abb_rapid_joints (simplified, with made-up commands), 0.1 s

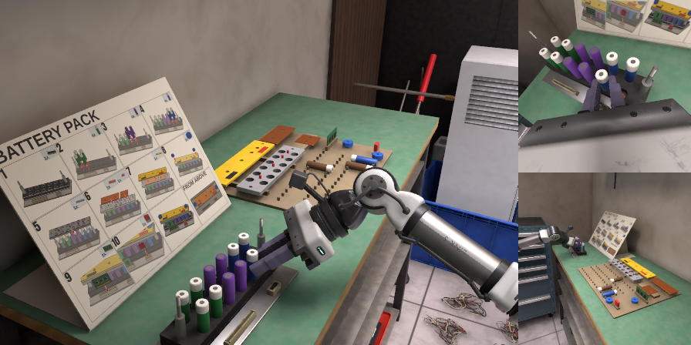R joints -95 56 87 121 160 69 -49, 749 300 53, 74 38 -55, 47 -88 2, 17. Torso joints 618. Base. Camera 503 918 557, 33 -83 -45, -93 -37 0
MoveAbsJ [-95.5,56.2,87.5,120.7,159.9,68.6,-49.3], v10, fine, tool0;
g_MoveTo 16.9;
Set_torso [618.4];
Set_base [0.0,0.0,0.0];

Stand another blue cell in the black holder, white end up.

MoveAbsJ [-95.5,56.2,87.6,120.5,159.9,68.5,-49.3], v10, fine, tool0;
g_MoveTo 26.9;
